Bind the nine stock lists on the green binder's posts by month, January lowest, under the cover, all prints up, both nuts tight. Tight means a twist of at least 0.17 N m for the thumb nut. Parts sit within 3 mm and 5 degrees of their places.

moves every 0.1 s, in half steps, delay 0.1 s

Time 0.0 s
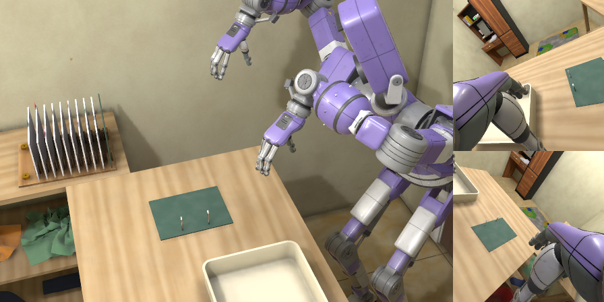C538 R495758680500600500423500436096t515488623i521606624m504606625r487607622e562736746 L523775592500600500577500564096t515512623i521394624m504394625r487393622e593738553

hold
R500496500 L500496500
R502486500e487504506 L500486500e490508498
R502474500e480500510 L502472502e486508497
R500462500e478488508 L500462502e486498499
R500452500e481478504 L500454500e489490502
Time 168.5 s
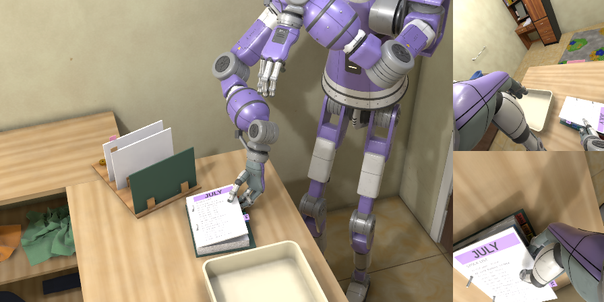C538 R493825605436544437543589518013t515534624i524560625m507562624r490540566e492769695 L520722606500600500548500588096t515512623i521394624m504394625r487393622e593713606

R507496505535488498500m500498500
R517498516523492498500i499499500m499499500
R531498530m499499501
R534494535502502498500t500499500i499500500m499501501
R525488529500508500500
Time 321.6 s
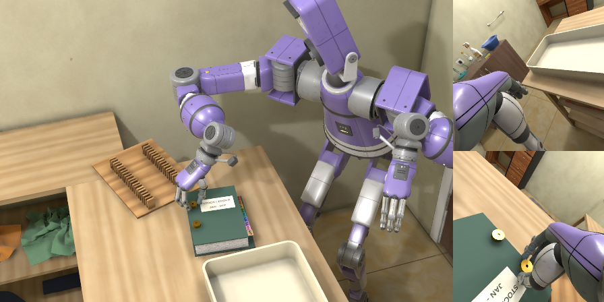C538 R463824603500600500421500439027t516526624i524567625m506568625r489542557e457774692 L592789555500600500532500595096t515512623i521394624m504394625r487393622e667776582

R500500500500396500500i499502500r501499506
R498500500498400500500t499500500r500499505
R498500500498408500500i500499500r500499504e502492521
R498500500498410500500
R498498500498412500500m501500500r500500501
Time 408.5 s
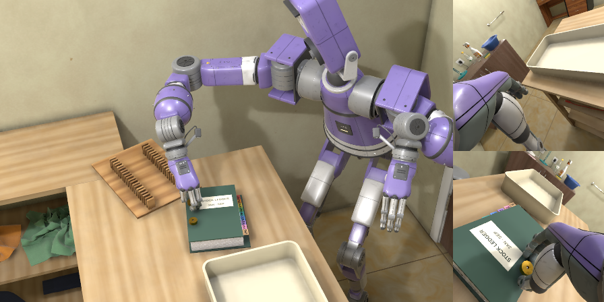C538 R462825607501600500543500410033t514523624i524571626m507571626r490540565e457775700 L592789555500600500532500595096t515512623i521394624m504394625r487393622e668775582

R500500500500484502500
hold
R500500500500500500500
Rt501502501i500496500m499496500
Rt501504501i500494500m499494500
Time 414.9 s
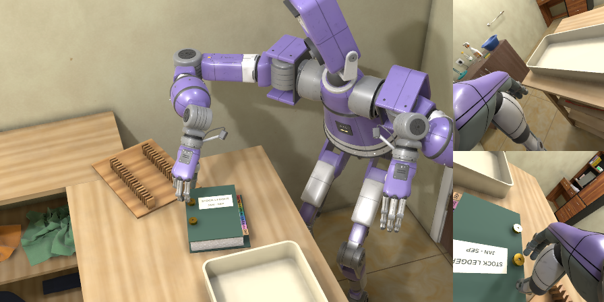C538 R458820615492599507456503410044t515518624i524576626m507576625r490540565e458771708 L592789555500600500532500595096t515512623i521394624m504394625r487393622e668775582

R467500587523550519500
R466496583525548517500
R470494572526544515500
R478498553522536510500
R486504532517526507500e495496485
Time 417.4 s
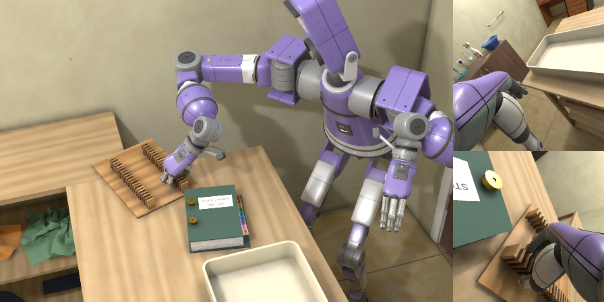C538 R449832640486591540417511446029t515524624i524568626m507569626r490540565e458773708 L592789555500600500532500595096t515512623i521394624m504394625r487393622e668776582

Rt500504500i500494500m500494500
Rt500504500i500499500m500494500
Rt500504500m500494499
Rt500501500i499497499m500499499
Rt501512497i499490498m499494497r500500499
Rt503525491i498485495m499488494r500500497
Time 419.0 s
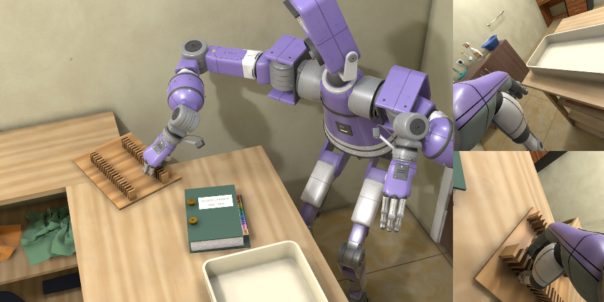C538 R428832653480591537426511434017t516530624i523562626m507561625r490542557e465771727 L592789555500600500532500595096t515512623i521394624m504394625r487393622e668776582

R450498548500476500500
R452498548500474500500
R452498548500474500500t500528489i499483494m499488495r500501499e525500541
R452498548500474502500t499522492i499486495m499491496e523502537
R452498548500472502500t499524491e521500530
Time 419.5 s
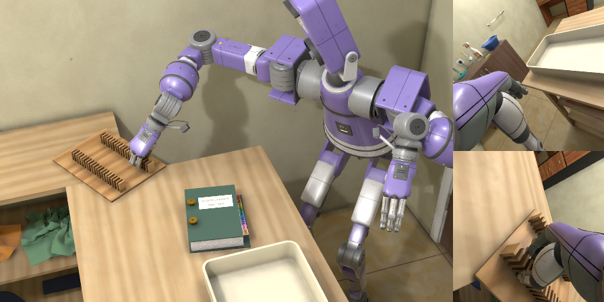C538 R415832666473591532443511419017t517530624i524563626m507561625r489543556e471771739 L592790555500600500532500595096t515512623i521394624m504394625r487393622e667777581

R452498550500470500500t499527489i497484494m499489494e519498526
R454500550500470500500t498525490m499489495
R454500550502470500500t498522492i498486495m499491496
R452498550502470500500
R450500548502468500500t498524492i499485495
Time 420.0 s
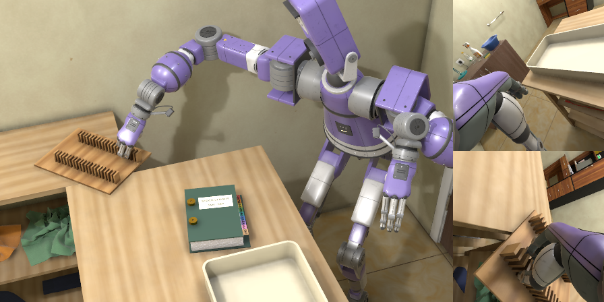C538 R402832678466591524465511407017t517530624i523563626m506561625r489543556e475770743 L592789555500600500532500595096t515512623i521394624m504394625r487393622e667776582

R450500548500468500500t498527490i498483494m500489495
R451498546500468500500t498530488i498482493m500487494
R448500547502468500500t498531487i497481493
R449500543502468500500
R449500543502468500500
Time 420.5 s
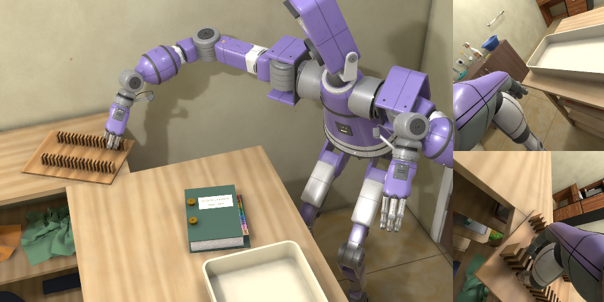C538 R389832690461591513492511401017t517530624i524563626m506561625r489543556e471771738 L592789555500600500532500595096t515512623i521394624m504394625r487393622e667776582

R454500538500472502500
R464500528500478502500
R481498517502488502500
R493498507
R500498502502498500500
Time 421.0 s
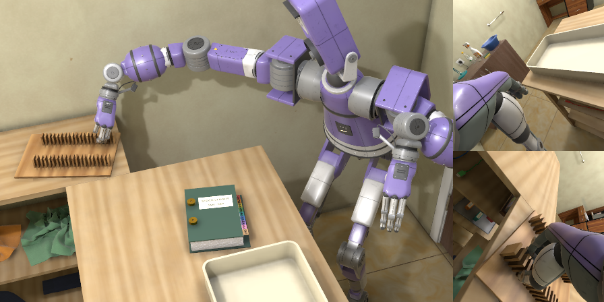C538 R380832697459591505510510401017t517530624i523563626m506561625r489543556e465772728 L592789555500600500532500595096t515512623i521394624m504394625r487393622e667776582

hold
Rt497531487
hold
R498500502500494500500
R496500501500486500500
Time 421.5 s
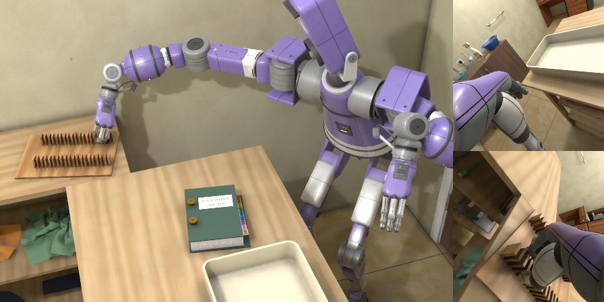C538 R380832697458591505511511401017t516530624i523563626m506561625r489543556e464772727 L592789555500600500532500595096t515512623i521394624m504394625r487393622e667776582

R496500501502480500500
R494498501502480500500
R493498503502482498500t496531486
R496498499500484500500e474526410
R500500498500488500500e484520432
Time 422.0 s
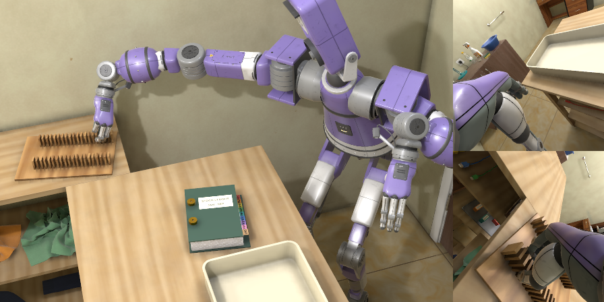C538 R378832698458591499526511404017t517530624i523563626m506560625r489543556e459776711 L592789555500600500532500595096t515512623i521394624m504394625r487393622e667776582

R504502499t494530487i498480492m499489495
hold
hold
Rt496523491i498485495m500491496e497500493
Rt499508498i499495499m500497499
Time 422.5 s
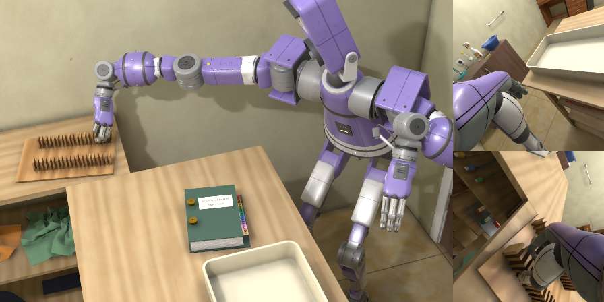C538 R378832698458591498528511405017t516530624i524563626m505560625r489543556e458777708 L592789555500600500532500595096t515512623i521394624m504394625r487393622e667776581

Rt501500500i499501500m500501500e501496506
R500498500t501499500i499502500
R500498500i500503500m500502500
Rt500499500i500502500m500502500
Rt500496500i500505500m500507500r500499502
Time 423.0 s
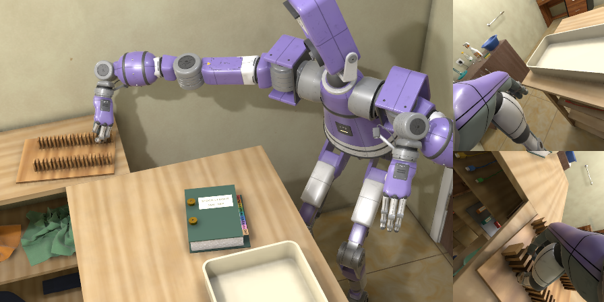C538 R378832698458591498529511405022t517527624i524566626m505562625r489543556e458777708 L592789555500600500532500595096t515512623i521394624m504394625r487393622e667776581

Rt499489500i500509500m500512500r500499505
Rt499489500i500509499m501512500r500499505
Rt499493500r500499505
Rt499498500r500499505
Rr500499504
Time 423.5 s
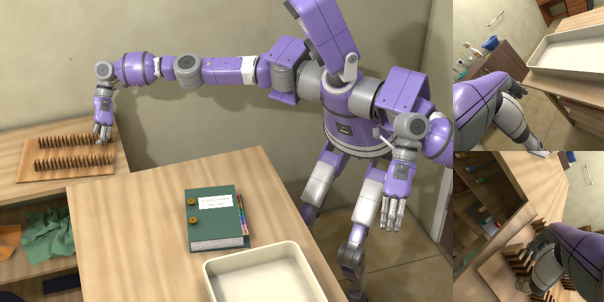C538 R378832698458591498529511405044t516517624i524576625m506576625r490542562e458777708 L592789555500600500532500595096t515512623i521394624m504394625r487393622e667776581

R500498500r500499503
R500490500e504486521
R502476500e512478543
R507458503
R510442502500502502500
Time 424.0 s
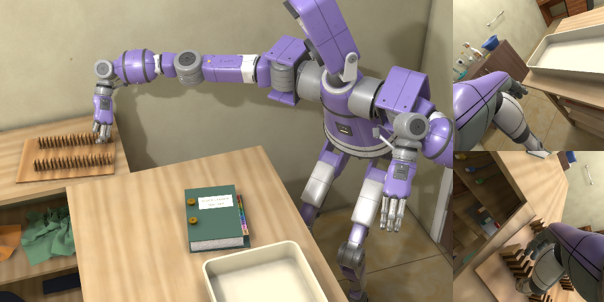C538 R379828698458591498529511405045t515517624i524576625m506576625r490540565e460773715 L592789555500600500532500595096t515512623i521394624m504394625r487393622e667776581

R518436499500506500500
R529436497500512500500
R545438496500520500500r500500501
R562438496498528500500
R568438495498530500500
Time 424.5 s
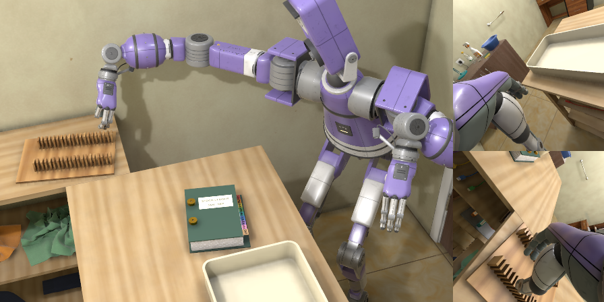C538 R386812698458591503518512402045t515517624i524576625m506576625r490540566e471771738 L592789555500600500532500595096t515512623i521394624m504394625r487393622e667776581

R567442492498530500500
R554454492500526498500
R540466495500518498500
R521482496498510498500
hold
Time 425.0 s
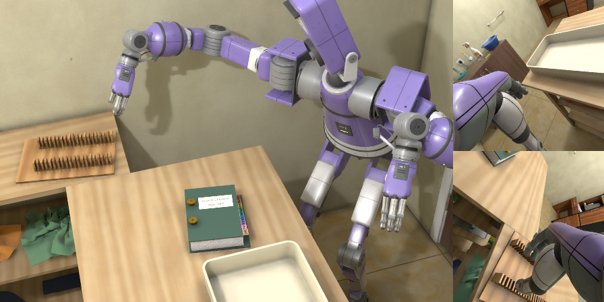C538 R400799697459591512495511401045t515517624i524576625m506576625r490540566e480771748 L592789555500600500532500595096t515512623i521394624m504394625r487393622e667776581

hold
hold
hold
hold
hold
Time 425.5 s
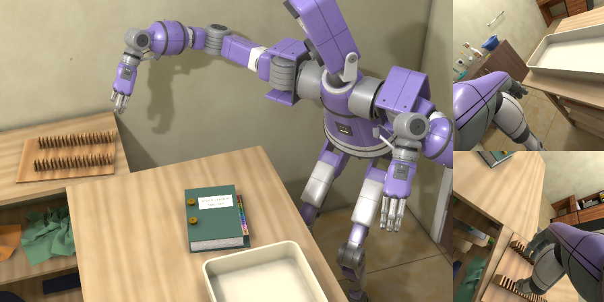C538 R401799697460591512495511401045t515517624i524576625m506576625r490540566e480771748 L592789555500600500532500595096t515512623i521394624m504394625r487393622e667776581

hold
hold
hold
hold
hold
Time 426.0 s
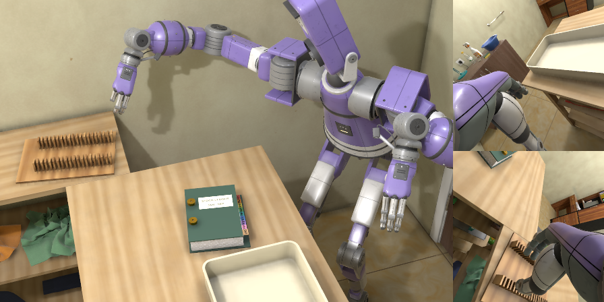C538 R401799697460591512495511401045t515517624i524576625m506576625r490540566e480771748 L592789555500600500532500595096t515512623i521394624m504394625r487393622e667776581

done
